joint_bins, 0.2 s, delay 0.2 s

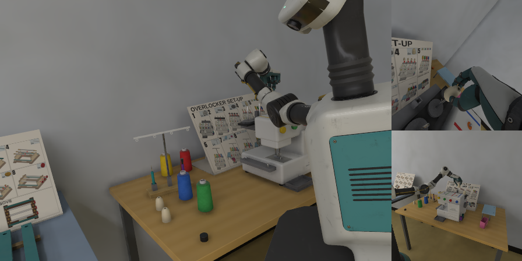R joints 79 57 45 -24 -85 46, 359 -837 1085, -6 -30 -95, -18 -93 31, 22, tips 16 28 124, 24 65 126, 6 64 125, -10 43 56, -22 42 51. Torso joints 222. Base. Camera 66 541 1277, 44 -86 -25, -90 -43 -10

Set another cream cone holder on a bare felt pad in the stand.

131 128 124 129 128 126 20 128 128 128 128 128 128 128 128 128 128 128 128 128 128 128 128 128 128 128
